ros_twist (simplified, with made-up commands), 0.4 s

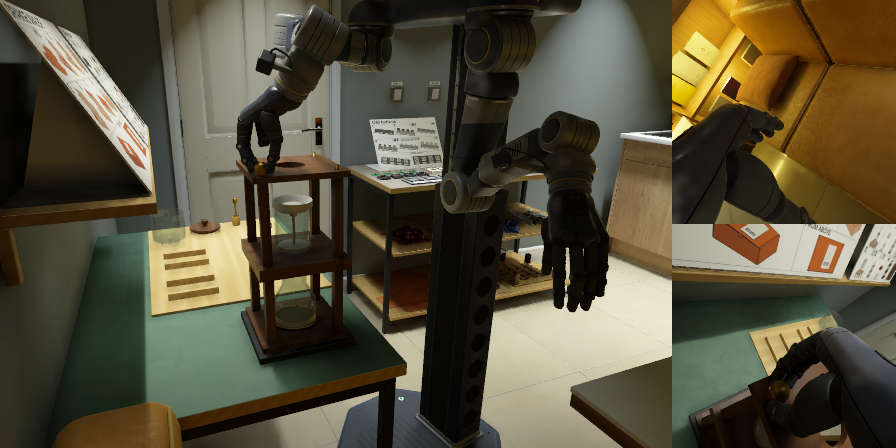R 527 99 384, 0 0 -100, 45 -89 0, 17, tips 14 30 124, 24 63 125, 6 63 125, -10 42 56, -22 42 51. L 223 482 236, 0 0 -100, -70 -72 0, 96, tips 15 12 123, 21 -106 124, 4 -106 125, -13 -107 122, -28 -104 102. Base. Camera 853 857 547, -51 -80 -32, -85 53 0

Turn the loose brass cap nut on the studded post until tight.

right_twist: {linear: {x: -0.005, y: -0.001, z: 0.011}, angular: {x: 0.00, y: 0.01, z: 0.53}}
right_gripper: {position: 0.022}
right_thumb: {thumb_x: -0.012, thumb_y: -0.060, thumb_z: 0.019}
right_index: {index_x: 0.005, index_y: 0.035, index_z: 0.011}
right_middle: {middle_x: 0.001, middle_y: 0.035, middle_z: 0.014}
right_ring: {ring_x: 0.000, ring_y: 0.000, ring_z: 0.000}
right_little: {little_x: 0.000, little_y: 0.000, little_z: 0.000}
left_twist: {linear: {x: 0.000, y: 0.000, z: 0.000}, angular: {x: 0.00, y: 0.00, z: 0.00}}
left_gripper: {position: 0.096}
left_thumb: {thumb_x: 0.000, thumb_y: 0.000, thumb_z: 0.000}
left_index: {index_x: 0.000, index_y: 0.000, index_z: 0.000}
left_middle: {middle_x: 0.000, middle_y: 0.000, middle_z: 0.000}
left_ring: {ring_x: 0.000, ring_y: 0.000, ring_z: 0.000}
left_little: {little_x: 0.000, little_y: 0.000, little_z: 0.000}
cmd_vel: {linear: {x: 0.000, y: 0.000}, angular: {z: 0.000}}
